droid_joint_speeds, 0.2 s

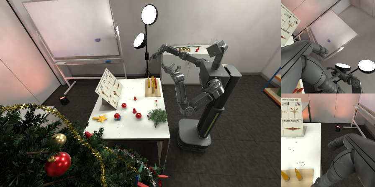R joints 83 55 -54 78 84 -68 46, 648 -306 1240, 15 59 -79, 97 -25 0, 81, tips 13 -11 103, 20 89 104, 6 90 105, -8 34 56, -18 32 51. L joints 54 32 -12 119 78 -57 97, 483 74 1398, -8 -99 11, -100 9 3, 81, tips 13 11 103, 20 -89 104, 5 -89 105, -9 -33 59, -18 -33 52. Torso joints 788. Base. Camera 533 1069 1916, 17 -73 -66, -98 -17 -7

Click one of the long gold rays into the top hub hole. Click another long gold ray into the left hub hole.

[-0.05, -0.02, -0.01, 0.00, -0.02, 0.06, 0.00, 0.05, 0.001, 0.031, 0.005, 0.000, -0.048, 0.005, 0.000, -0.035, 0.000, 0.000, 0.000, 0.000, 0.000, 0.000, 0.000, 0.04, 0.01, -0.16, 0.04, -0.26, -0.09, 0.16, 0.05, 0.000, -0.029, 0.004, 0.002, 0.048, 0.005, 0.000, 0.033, 0.000, 0.000, -0.005, -0.017, -0.001, 0.000, -0.008, 0.000, 0.000, 0.000, 0.00]
